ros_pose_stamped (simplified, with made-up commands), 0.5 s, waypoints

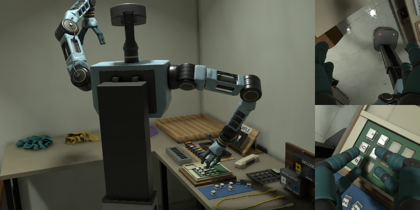R 320 -284 85, 8 54 -84, 86 -46 -21, 21, tips 19 -19 131, 19 18 131, -19 19 131, -19 -18 131. L 470 346 710, 0 0 -100, 0 -100 0, 112, tips 19 66 131, 19 -66 131, -19 -66 131, -19 66 131. Base. Camera -1552 -482 836, 95 22 -22, 22 -97 -6
right_pose: {position: {x: 0.3204, y: -0.2841, z: 0.0846}, orientation: {x: -0.837, y: -0.467, z: -0.176, w: 0.225}}
right_gripper: {position: 0.0208}
right_thumb: {thumb_x: 0.0186, thumb_y: -0.0187, thumb_z: 0.1310}
right_index: {index_x: 0.0186, index_y: 0.0183, index_z: 0.1312}
right_middle: {middle_x: -0.0186, middle_y: 0.0186, middle_z: 0.1311}
right_ring: {ring_x: -0.0186, ring_y: -0.0180, ring_z: 0.1309}
left_pose: {position: {x: 0.4696, y: 0.3460, z: 0.7105}, orientation: {x: 1.000, y: 0.000, z: -0.001, w: 0.000}}
left_gripper: {position: 0.1117}
left_thumb: {thumb_x: 0.0186, thumb_y: 0.0661, thumb_z: 0.1311}
left_index: {index_x: 0.0186, index_y: -0.0661, index_z: 0.1310}
left_middle: {middle_x: -0.0186, middle_y: -0.0661, middle_z: 0.1310}
left_ring: {ring_x: -0.0186, ring_y: 0.0661, ring_z: 0.1310}
base: {forward: 0.0000, left: 0.0000, turn_left: 0.000}

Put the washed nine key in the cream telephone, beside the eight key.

right_pose: {position: {x: 0.2651, y: -0.3215, z: 0.0863}, orientation: {x: -0.501, y: -0.829, z: -0.058, w: 0.240}}
right_gripper: {position: 0.0207}
right_index: {index_x: 0.0186, index_y: 0.0184, index_z: 0.1312}
right_middle: {middle_x: -0.0186, middle_y: 0.0187, middle_z: 0.1318}
right_ring: {ring_x: -0.0186, ring_y: -0.0183, ring_z: 0.1309}
left_pose: {position: {x: 0.4705, y: 0.3460, z: 0.7100}, orientation: {x: 1.000, y: 0.000, z: 0.000, w: 0.000}}
base: {forward: -0.0001, left: 0.0000, turn_left: 0.000}
